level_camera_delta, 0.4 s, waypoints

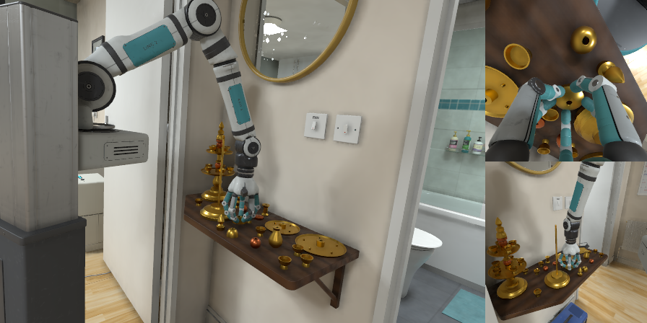R 26 353 954, 0 100 0, -59 0 81, 42, tips 0 -17 142, 24 -9 144, 23 27 145, -21 28 145, -22 -10 145. Base. Camera 384, 1 16 99, 100 -9 0

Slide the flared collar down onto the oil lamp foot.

R585473494500498500485t500521486i465512473m475470477r523469476l534515472 B500500500
